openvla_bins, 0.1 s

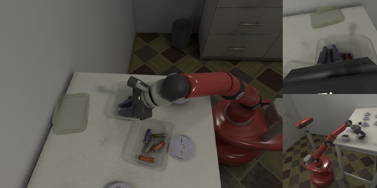R -68 54 624, -74 32 59, 1 -87 48, 17. Camera 1519, -7 -55 -83

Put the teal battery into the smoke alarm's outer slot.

129 129 130 128 129 127 39
